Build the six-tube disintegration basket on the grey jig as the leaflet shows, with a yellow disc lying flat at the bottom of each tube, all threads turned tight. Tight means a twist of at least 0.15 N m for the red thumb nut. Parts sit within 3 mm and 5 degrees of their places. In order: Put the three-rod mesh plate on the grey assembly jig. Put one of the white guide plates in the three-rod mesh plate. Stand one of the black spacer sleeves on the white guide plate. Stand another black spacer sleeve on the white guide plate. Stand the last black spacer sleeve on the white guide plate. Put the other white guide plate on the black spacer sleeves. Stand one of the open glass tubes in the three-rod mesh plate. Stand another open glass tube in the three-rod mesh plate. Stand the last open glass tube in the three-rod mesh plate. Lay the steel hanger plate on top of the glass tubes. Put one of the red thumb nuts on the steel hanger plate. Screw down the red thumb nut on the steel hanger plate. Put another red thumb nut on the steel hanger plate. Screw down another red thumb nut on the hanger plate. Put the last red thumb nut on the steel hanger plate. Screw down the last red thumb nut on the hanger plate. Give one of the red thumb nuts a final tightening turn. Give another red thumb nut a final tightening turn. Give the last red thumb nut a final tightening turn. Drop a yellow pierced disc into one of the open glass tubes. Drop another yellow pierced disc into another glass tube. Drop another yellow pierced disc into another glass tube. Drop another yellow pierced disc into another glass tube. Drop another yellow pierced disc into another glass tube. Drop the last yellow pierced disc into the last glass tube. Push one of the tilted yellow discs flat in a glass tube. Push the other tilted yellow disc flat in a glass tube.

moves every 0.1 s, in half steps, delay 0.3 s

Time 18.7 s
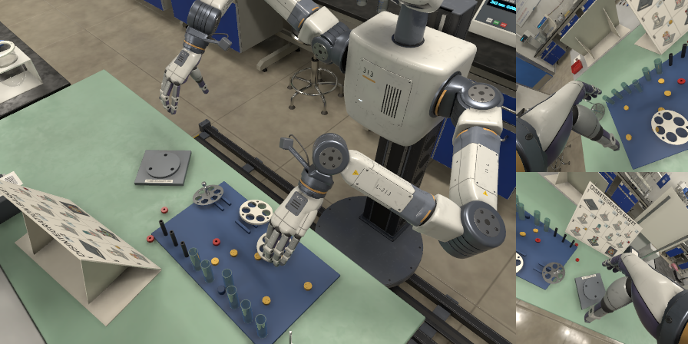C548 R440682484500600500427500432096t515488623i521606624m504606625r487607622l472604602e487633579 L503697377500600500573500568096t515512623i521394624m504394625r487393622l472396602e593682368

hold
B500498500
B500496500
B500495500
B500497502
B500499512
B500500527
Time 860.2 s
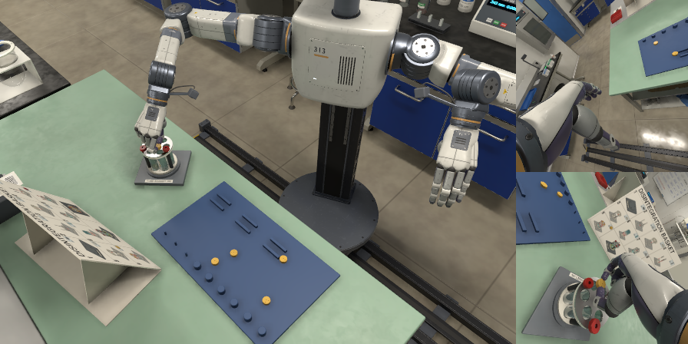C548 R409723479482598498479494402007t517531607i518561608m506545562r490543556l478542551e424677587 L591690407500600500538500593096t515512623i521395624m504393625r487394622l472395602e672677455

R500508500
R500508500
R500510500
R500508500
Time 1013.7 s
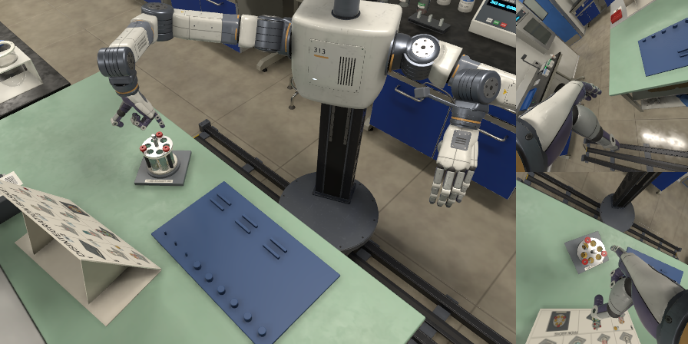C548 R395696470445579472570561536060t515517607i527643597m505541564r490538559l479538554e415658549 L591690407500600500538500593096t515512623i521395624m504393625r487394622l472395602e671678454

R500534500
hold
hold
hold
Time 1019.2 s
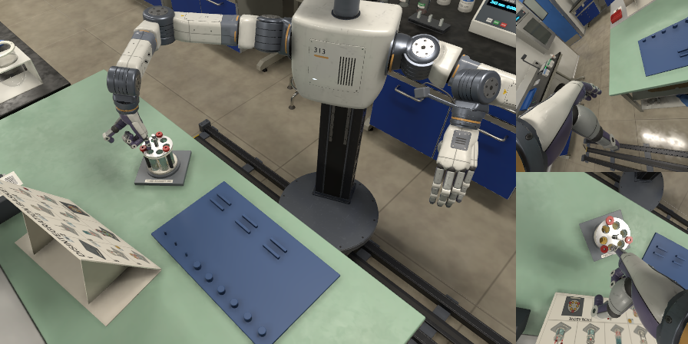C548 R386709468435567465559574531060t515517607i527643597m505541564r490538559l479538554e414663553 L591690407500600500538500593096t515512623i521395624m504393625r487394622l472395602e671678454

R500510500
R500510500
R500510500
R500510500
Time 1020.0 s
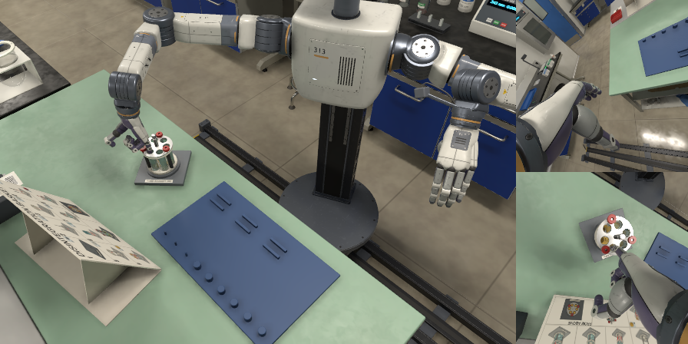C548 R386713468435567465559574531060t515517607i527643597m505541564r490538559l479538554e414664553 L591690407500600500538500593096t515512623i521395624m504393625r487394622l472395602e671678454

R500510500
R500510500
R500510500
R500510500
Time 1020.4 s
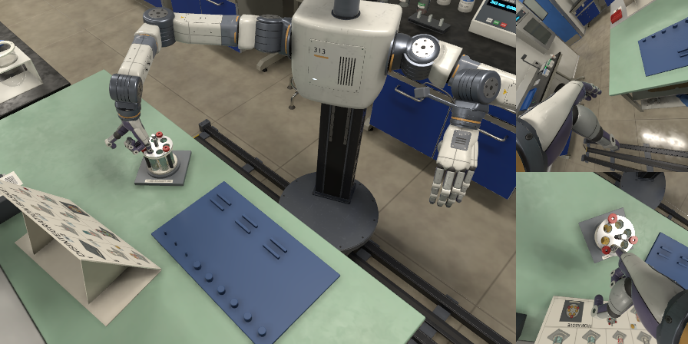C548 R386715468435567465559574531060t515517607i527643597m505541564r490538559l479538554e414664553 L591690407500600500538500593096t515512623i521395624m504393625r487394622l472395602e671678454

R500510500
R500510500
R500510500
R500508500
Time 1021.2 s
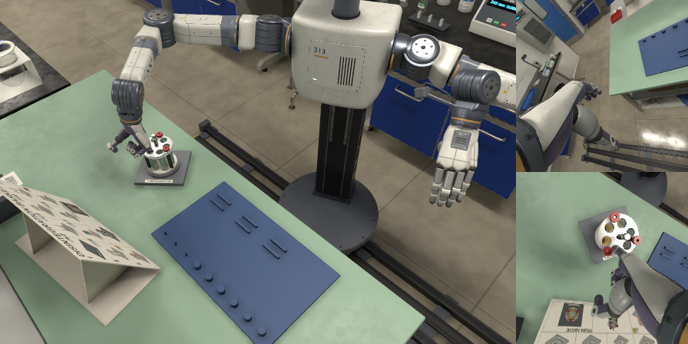C548 R386719468435567465559574531060t515517607i527643597m505541564r490538559l479538554e414665553 L591690407500600500538500593096t515512623i521395624m504393625r487394622l472395602e671678454

R500510500
R500510500
R500510500
R500510500
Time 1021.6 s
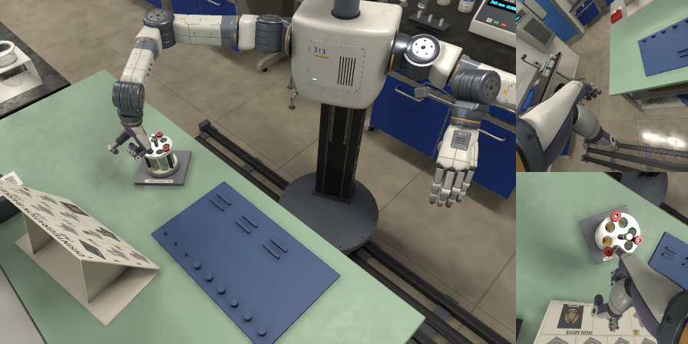C548 R386721468435567465559574531060t515517607i527643597m505541564r490538559l479538554e414665553 L591690407500600500538500593096t515512623i521395624m504393625r487394622l472395602e671678454

R500508500502500498500
R500508500
R500508500502500498500
R500510500502500498500e500496494
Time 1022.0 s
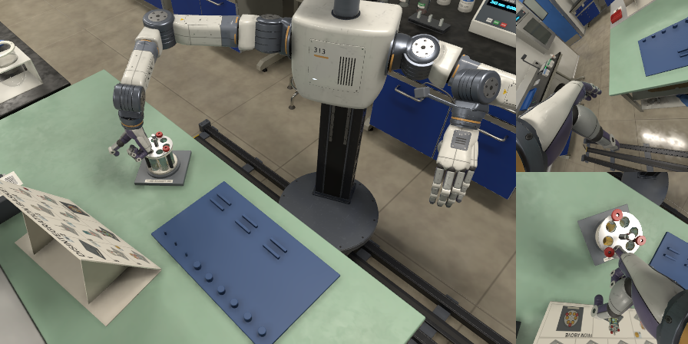C548 R386723468435567465559574531060t515517607i527643597m505541564r490538559l479538554e414666553 L591690407500600500538500593096t515512623i521395624m504393625r487394622l472395602e671678454

R500508502e500494494
R500508500502500498500
R502508500502500498500
R500508500
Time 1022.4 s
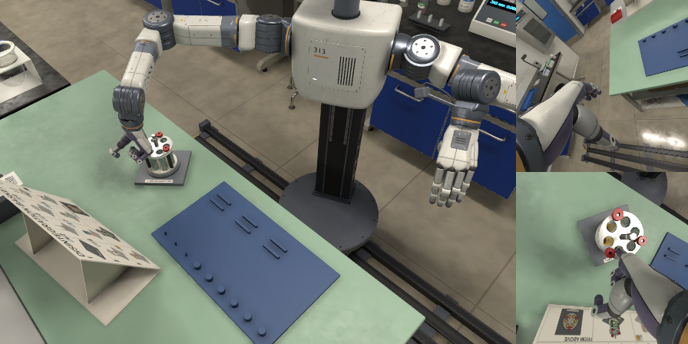C548 R386724468436569466560573532060t515517607i527643597m505541564r490538559l479538554e414666552 L591690407500600500538500593096t515512623i521395624m504393625r487394622l472395602e671678454

R500508500502500500500
R500508500
R502510500
R500510500
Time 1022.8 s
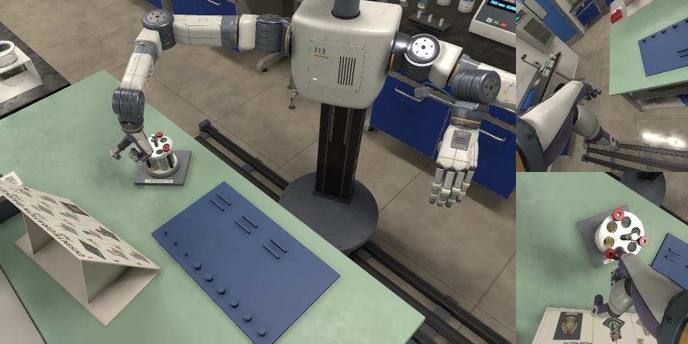C548 R386726468436570467561572533060t515517607i527643597m505541564r490538559l479538554e414665551 L591690407500600500538500593096t515512623i521395624m504393625r487394622l472395602e672677454

hold
R500500500
hold
Ri500501499
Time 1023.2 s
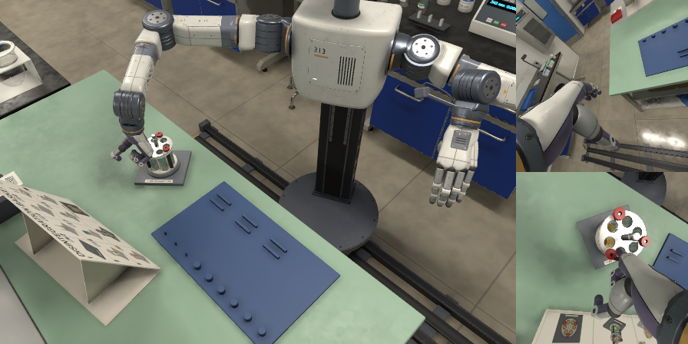C548 R386727468436570467561571534060t515517607i527643597m505541564r490538559l479538554e414666551 L591690407500600500538500593096t515512623i521395624m504393625r487394622l472395602e672677454

hold
R500500500i501501498
hold
hold
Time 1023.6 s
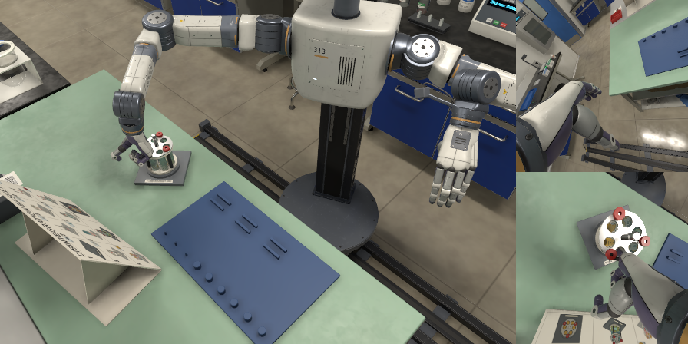C548 R386727468437570468561571534060t515517607i527643597m505541564r490538559l479538554e414666551 L591690407500600500538500593096t515512623i521395624m504393625r487394622l472395602e672677454

Ri500501500
Ri499499502
hold
Ri499500500
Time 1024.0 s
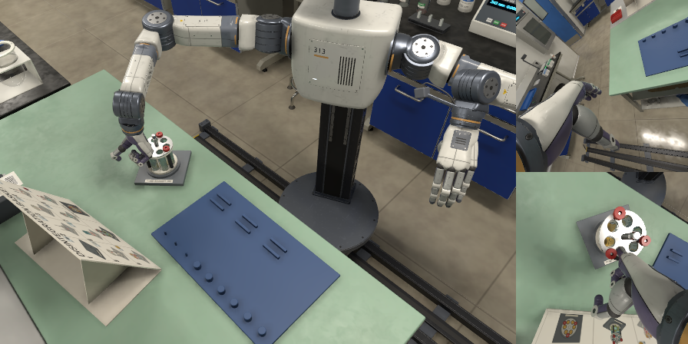C548 R386727468436570467561571534060t515517607i527643596m505541564r490538559l479538554e414666551 L591690407500600500538500593096t515512623i521395624m504393625r487394622l472395602e672677454

Ri499501498
Ri500502498
Ri500502498
Ri500501498
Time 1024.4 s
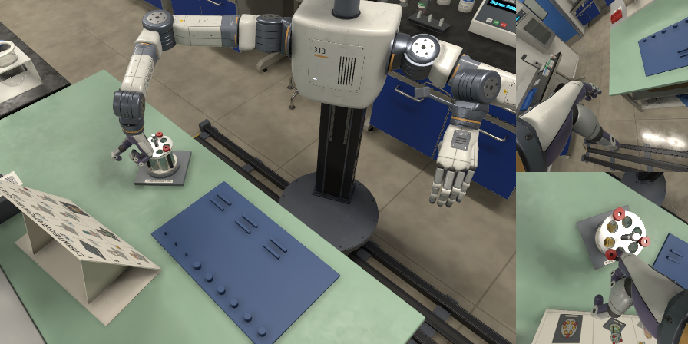C548 R386727468436570468561571534060t515517607i527643598m505541564r490538559l479538554e414666551 L591690407500600500538500593096t515512623i521395624m504393625r487394622l472395602e672677454

Ri501502498
hold
hold
Ri501501498
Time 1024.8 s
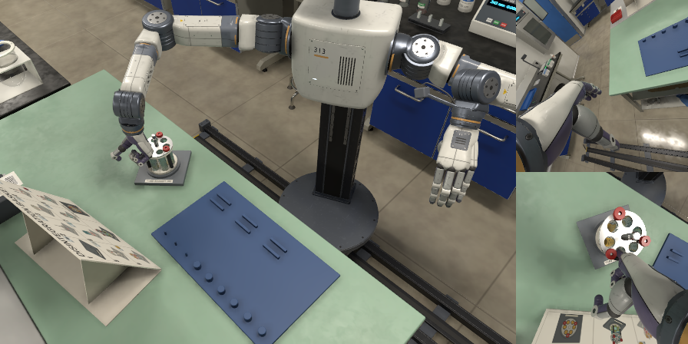C548 R386727468436570467561571534061t515517607i526645596m505541564r490538559l479538554e414666551 L591690407500600500538500593096t515512623i521395624m504393625r487394622l472395602e672677454

Ri501501498
hold
Ri501500500
Ri501499501
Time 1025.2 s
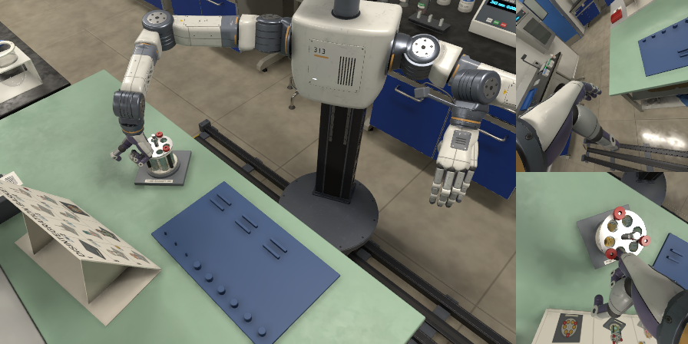C548 R386727468436570467561571534061t515517607i527645596m505541564r490538559l479538554e414666551 L591690407500600500538500593096t515512623i521395624m504393625r487394622l472395602e672677454

Ri501498502
Ri500498503
Ri499498502
Ri498499501
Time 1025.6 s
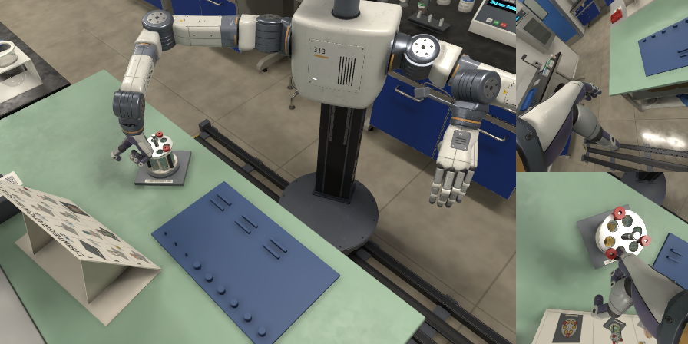C548 R386727468436570468561571534060t515517607i527644596m505541564r490538559l479538554e414666551 L591690407500600500538500593096t515512623i521395624m504393625r487394622l472395602e672677454

Ri498501499
Ri498502498
Ri499502498
Ri500502498
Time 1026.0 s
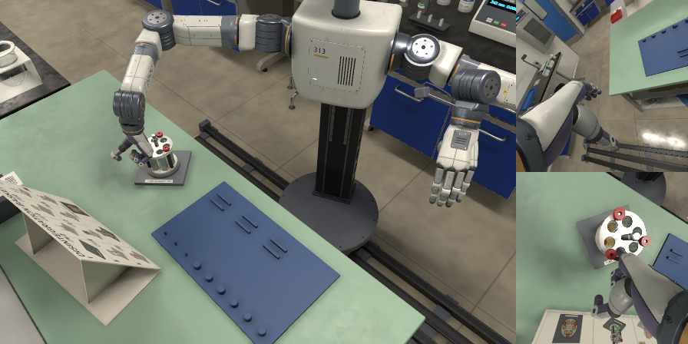C548 R386727468436570468561571534059t515517607i527642599m505541564r490538559l479538554e414666551 L591690407500600500538500593096t515512623i521395624m504393625r487394622l472395602e672677454

Ri502501498
Ri503501498
Ri504501498
Ri503502498
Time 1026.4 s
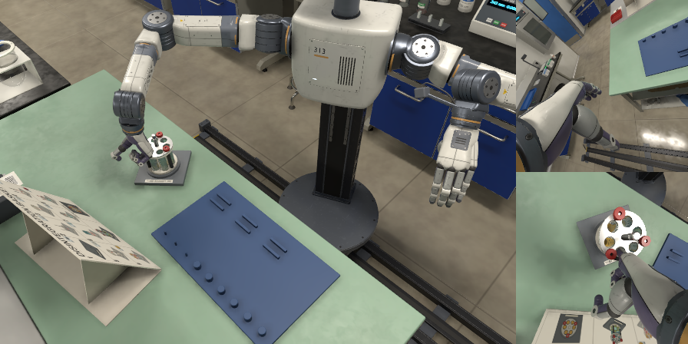C548 R386727468436570467561571534061t515517607i525645596m505541564r490538559l479538554e414666551 L591690407500600500538500593096t515512623i521395624m504393625r487394622l472395602e672677454

hold
Ri499502498
Ri498502498
Ri497502498
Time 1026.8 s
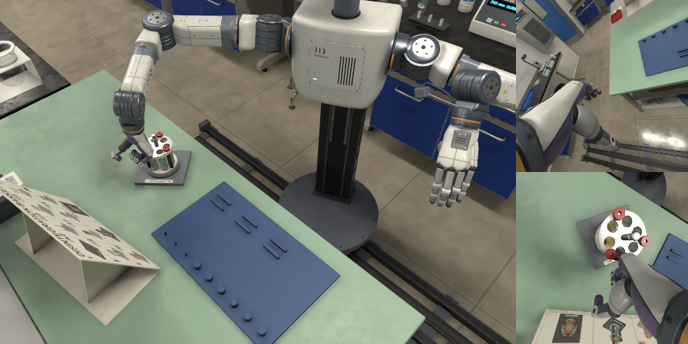C548 R386727468436570467561572534060t515517607i529644597m505541564r490538559l479538554e414666551 L591690407500600500538500593096t515512623i521395624m504393625r487394622l472395602e672677454

Ri497502498
hold
hold
R500500500i501501498
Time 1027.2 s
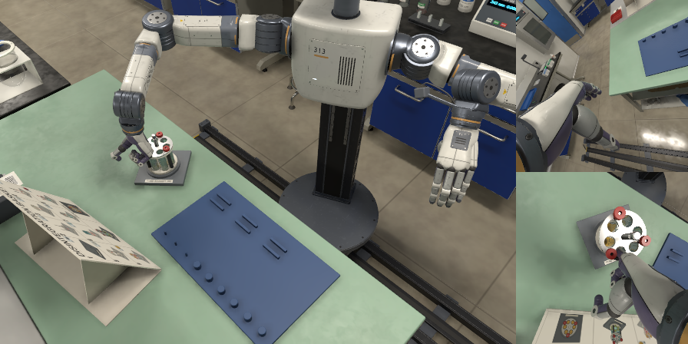C548 R386727468436570467561572534061t515517607i526645595m505541564r490538559l479538554e414666551 L591690407500600500538500593096t515512623i521395624m504393625r487394622l472395602e672677454

R500500500498500500500i503501498
R500500500496500502500i505501498
Ri504499501
R500502500498500502500i503497503
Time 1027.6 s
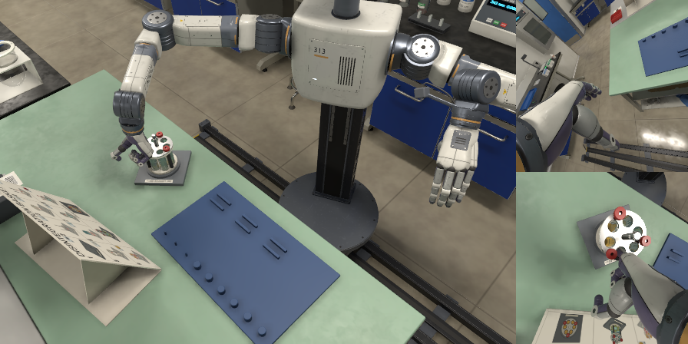C548 R386727468436570467561572534061t515517607i525645595m505541564r490538559l479538554e414666551 L591690407500600500538500593096t515512623i521395624m504393625r487394622l472395602e672677454

R500502500498500502500i500497504
R500502500496500502500i498498503
Ri495499502
R498502500496500502500i495498502
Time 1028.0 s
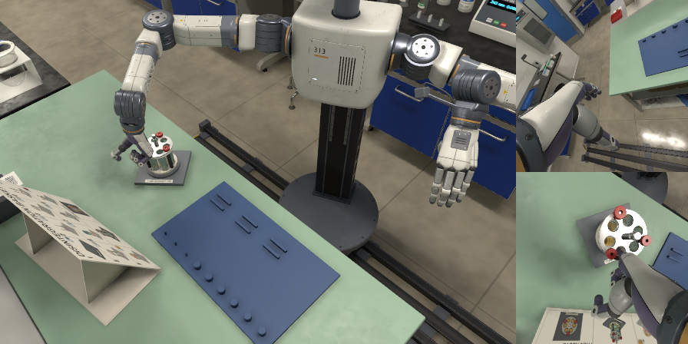C548 R386727468435568466560573532060t515517607i530644596m505541564r490538559l479538554e414666552 L591690407500600500538500593096t515512623i521395624m504393625r487394622l472395602e672677454

R498502498496500502500i495499501
R498502498494500504500i496500500
R498502496494500504500i497499501
R498502498494500504500i498499501
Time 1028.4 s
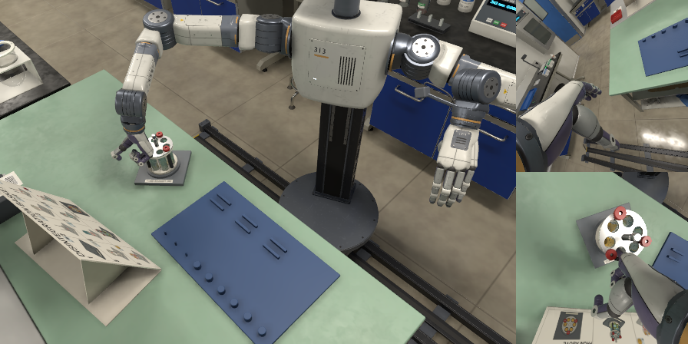C548 R386727468435568465560574531060t515517607i527644597m505541564r490538559l479538554e414666553 L591690407500600500538500593096t515512623i521395624m504393625r487394622l472395602e672677454

R498502498i500499501
R498500498494500504500i500498503
Ri501496504
R498502498i501497504
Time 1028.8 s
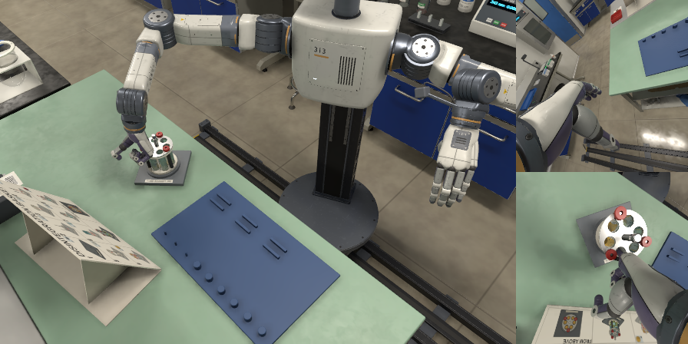C548 R386727468435566464559575530061t515517607i526645595m505541564r490538559l479538554e414666554 L591690407500600500538500593096t515512623i521395624m504393625r487394622l472395602e672677454

R498504498496502502500i500498502
Ri499498503
Ri497500500
Ri496500499
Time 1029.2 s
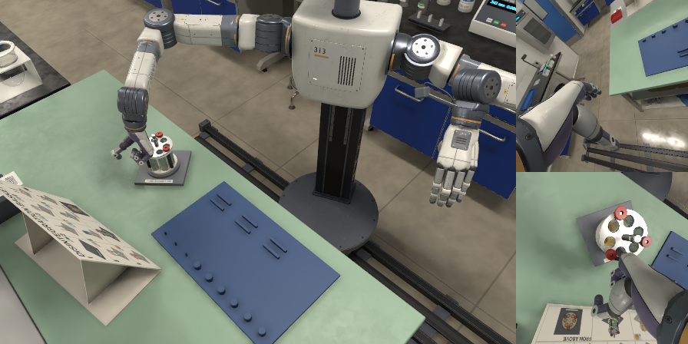C548 R386726468434565462558576529061t515517607i528644596m505541564r490538559l479538554e414667555 L592690407500600500538500593096t515512623i521395624m504393625r487394622l472395602e672677454

Ri496502498
Ri496502498
hold
Ri497502498
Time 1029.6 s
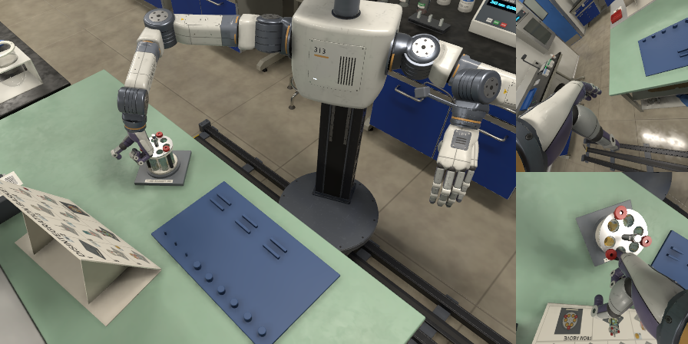C548 R386726468434565462559576528061t515517607i528644597m505541564r490538559l479538554e414667555 L591690407500600500538500593096t515512623i521395624m504393625r487394622l472395602e672677454

Ri497502498
Ri497502498
Ri498502498
hold
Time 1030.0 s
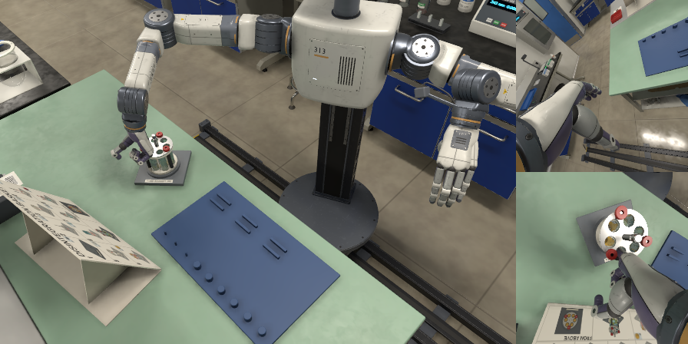C548 R386726468434565462558576528062t515517607i527646593m505541564r490538559l479538554e414667555 L591690407500600500538500593096t515512623i521395624m504393625r487394622l472395602e672677454

Ri499502498
Ri499499501
Ri499498503
Ri500501498
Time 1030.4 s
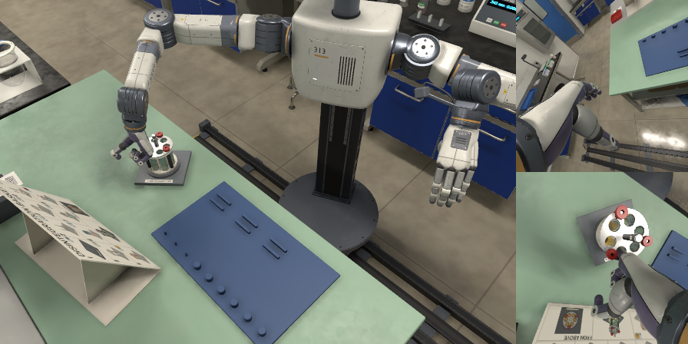C548 R386726468434565462558576528062t515517607i527647592m505541564r490538559l479538554e414667555 L591690407500600500538500593096t515512623i521395624m504393625r487394622l472395602e672677454

Ri500502498
hold
Ri499502498
Ri499500499
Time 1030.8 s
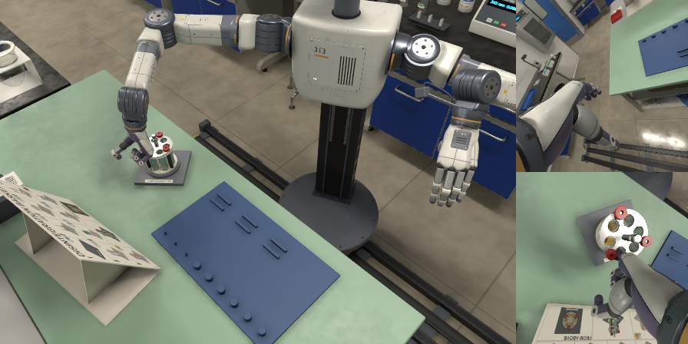C548 R386726468434565462558576528062t515517607i527646594m505541564r490538559l479538554e414667555 L591690407500600500538500593096t515512623i521395624m504393625r487394622l472395602e672677454

Ri498500500
Ri498502498
Ri498502498
R498504498i498502498
